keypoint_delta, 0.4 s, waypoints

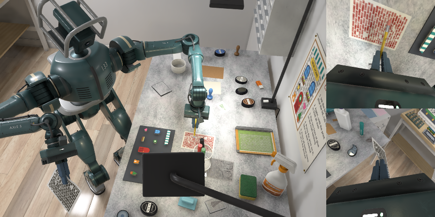R -347 862 469, 25 63 -74, -63 -47 -62, 0. L 137 1038 852, 0 100 -1, -99 0 16, 6. Base. Camera 1086, -1 73 68, 100 2 0

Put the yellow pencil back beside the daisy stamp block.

R500500500503502503497498498 L556500579506500498497500501 B500500500
